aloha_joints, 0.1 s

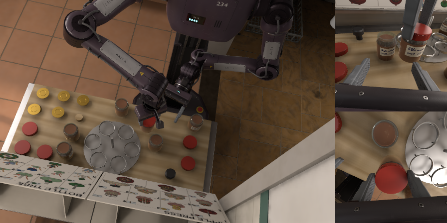R joints 87 35 -107 108 -73 -8 128, 408 -123 1014, 0 0 -100, 57 -82 0, 58. L joints 8 20 -95 98 71 -23 -166, 349 -55 967, 89 -29 -34, -30 -95 0, 79. Torso joints 902. Base. Camera 953 -112 2227, -44 4 -90, -17 98 13
[0.137, 0.347, -1.659, 1.717, 1.243, -0.394, -2.890, 0.72, 1.523, 0.612, -1.874, 1.888, -1.269, -0.138, 2.226, 0.53, 0.902, 0.000, 0.000, 0.000]

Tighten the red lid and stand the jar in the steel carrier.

[0.177, 0.330, -1.602, 1.723, 1.209, -0.453, -2.894, 0.72, 1.551, 0.646, -1.882, 1.764, -1.258, -0.079, 1.977, 0.41, 0.902, 0.000, 0.000, 0.000]
